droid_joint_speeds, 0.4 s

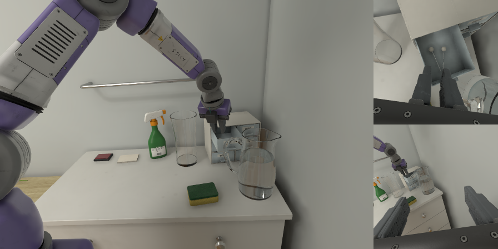R joints 11 20 -11 145 93 68 11, 371 -66 306, 46 88 -10, 88 -47 -8, 94. L joints 35 25 -6 95 129 -29 64, 411 593 200, 18 43 -88, 92 -39 0, 19. Torso joints 319. Camera 339 -49 475, -6 93 -37, 100 3 -7

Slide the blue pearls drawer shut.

[0.00, 0.00, 0.00, 0.00, 0.00, 0.00, 0.00, 0.00, 0.19, -0.18, 0.11, 0.42, -0.11, 0.43, -0.47, 0.80, 0.000]
